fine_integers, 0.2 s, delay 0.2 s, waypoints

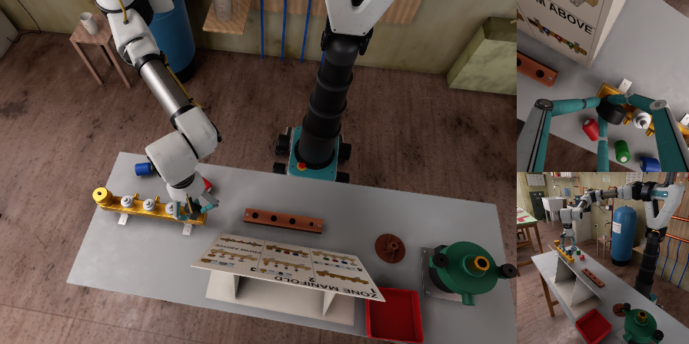R 559 -334 117, 0 0 -100, 0 -100 0, 14, tips 0 -10 197, 13 8 199, -14 8 198. Base. Camera 825 -108 947, -44 -9 -89, -18 98 -2
55904,-33373,11661,-31383,19,-45,1445,0,-1016,19732,1280,767,19878,-1370,787,19832,0,0,0

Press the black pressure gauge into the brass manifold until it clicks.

55725,-33458,10068,-31348,69,138,3427,0,1481,18633,-2513,-1430,17891,2333,-1316,17945,-19,62,0
